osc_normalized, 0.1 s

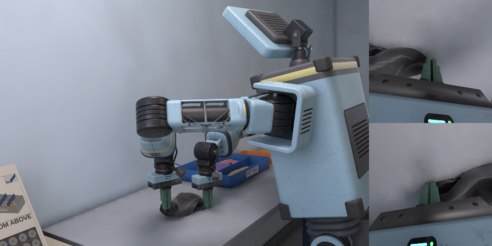R 370 86 13, 0 1 -100, 35 94 1, 2. L 422 268 60, 1 -1 -100, 36 93 0, 2. Base. Camera -451 1272 534, 60 -78 -14, -79 -60 -5

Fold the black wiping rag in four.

[0.000, 0.000, 0.000, 0.000, 0.000, 0.000, 0.88, 0.002, 0.016, 0.003, 0.000, 0.000, 0.000, 1.00, 0.000, 0.000, 0.000]
